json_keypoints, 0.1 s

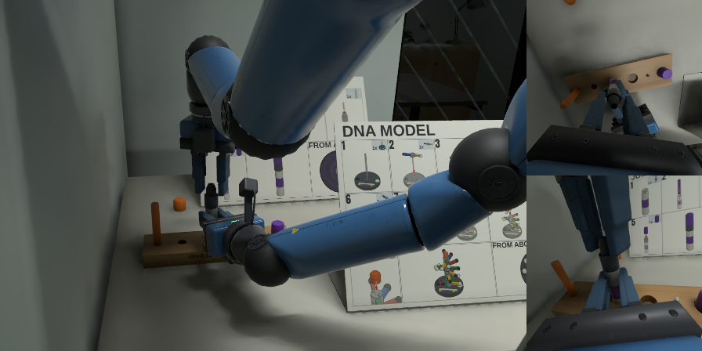R 647 59 71, 99 -9 -14, -9 -100 0, 20. L 648 58 134, 0 0 -100, -70 -71 0, 31. Base. Camera -87 426 469, 78 -51 -36, -54 -84 2
{"right": {"points": [528.8, 69.3, 87.6, 648.9, 79.1, 71.0, 645.4, 38.8, 71.0]}, "left": {"points": [648.0, 58.5, 254.0, 629.9, 39.9, 134.1, 665.9, 76.6, 134.0]}, "base": [0.0, 0.0, 0.000]}

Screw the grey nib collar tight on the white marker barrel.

{"right": {"points": [528.9, 69.2, 87.3, 648.6, 74.1, 70.7, 645.9, 43.6, 70.7]}, "left": {"points": [647.8, 57.6, 253.7, 638.3, 45.5, 133.7, 657.2, 69.3, 133.6]}, "base": [0.0, -0.1, 0.000]}
